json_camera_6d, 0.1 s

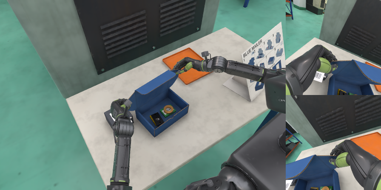R 181 -128 1122, -79 52 32, -24 -74 63, 7, tips 15 37 125, 21 62 126, 4 55 126, -12 58 122, -28 58 109. L -77 36 1009, 43 -26 86, 88 34 -34, 4, tips 15 -35 125, 21 -56 125, 4 -53 126, -13 -56 123, -28 -55 110. Base. Camera 989, -6 -63 -77
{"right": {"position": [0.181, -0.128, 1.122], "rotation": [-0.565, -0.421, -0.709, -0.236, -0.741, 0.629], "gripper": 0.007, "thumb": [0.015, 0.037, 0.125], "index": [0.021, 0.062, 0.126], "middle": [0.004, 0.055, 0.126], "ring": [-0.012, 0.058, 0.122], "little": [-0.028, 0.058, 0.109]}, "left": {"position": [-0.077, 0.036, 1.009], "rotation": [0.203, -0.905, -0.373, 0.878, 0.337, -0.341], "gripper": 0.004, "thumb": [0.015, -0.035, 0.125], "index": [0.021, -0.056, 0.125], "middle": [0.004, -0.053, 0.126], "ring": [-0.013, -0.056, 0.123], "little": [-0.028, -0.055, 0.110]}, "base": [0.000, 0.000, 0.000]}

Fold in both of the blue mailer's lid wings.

{"right": {"position": [0.183, -0.122, 1.117], "rotation": [-0.577, -0.470, -0.668, -0.116, -0.762, 0.637], "gripper": 0.000, "thumb": [0.016, 0.044, 0.122], "index": [0.021, 0.056, 0.124], "middle": [0.004, 0.055, 0.125], "ring": [-0.012, 0.056, 0.121], "little": [-0.028, 0.054, 0.109]}, "left": {"position": [-0.071, 0.039, 1.007], "rotation": [0.144, -0.925, -0.352, 0.929, 0.249, -0.273], "gripper": 0.002, "thumb": [0.015, -0.034, 0.124], "index": [0.021, -0.051, 0.125], "middle": [0.004, -0.052, 0.125], "ring": [-0.013, -0.057, 0.121], "little": [-0.027, -0.053, 0.109]}, "base": [0.000, 0.000, 0.000]}
